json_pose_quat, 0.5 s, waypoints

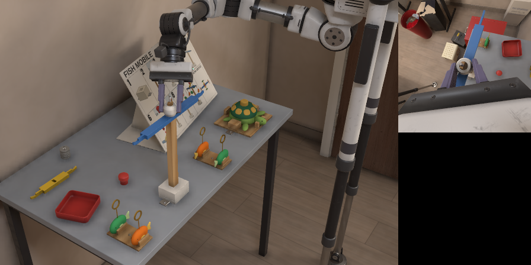R 524 548 301, -25 56 -79, 92 40 -1, 35. Base. Camera -111 1557 1040, 39 -72 -57, -88 -47 0
{"arm": {"position": [0.524, 0.548, 0.301], "rotation": [0.276, -0.521, -0.789, -0.174], "gripper": 0.035}, "base": [0.000, 0.000, 0.000]}

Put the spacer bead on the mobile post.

{"arm": {"gripper": 0.054}}
